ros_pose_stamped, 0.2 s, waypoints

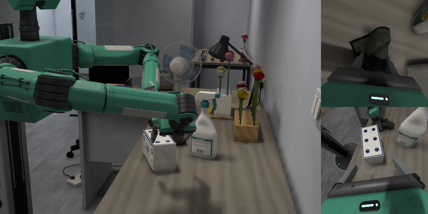R 652 -128 155, -34 62 -71, 87 49 0, 110. L 560 187 20, 32 9 -94, 27 -96 -1, 60. Base. Camera 928 -1324 630, -24 93 -29, 97 26 1
right_pose: {position: {x: 0.6523, y: -0.1281, z: 0.1548}, orientation: {x: -0.468, y: -0.797, z: -0.193, w: 0.329}}
right_gripper: {position: 0.1100}
left_pose: {position: {x: 0.5598, y: 0.1869, z: 0.0199}, orientation: {x: -0.977, y: -0.133, z: -0.165, w: 0.026}}
left_gripper: {position: 0.0600}
base: {forward: 0.0000, left: 0.0000, turn_left: 0.000}

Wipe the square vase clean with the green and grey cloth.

right_pose: {position: {x: 0.6522, y: -0.1282, z: 0.1549}, orientation: {x: -0.469, y: -0.795, z: -0.196, w: 0.332}}
left_pose: {position: {x: 0.5604, y: 0.1868, z: 0.0203}, orientation: {x: -0.977, y: -0.129, z: -0.167, w: 0.024}}
left_gripper: {position: 0.0530}
base: {forward: 0.0001, left: -0.0004, turn_left: 0.000}
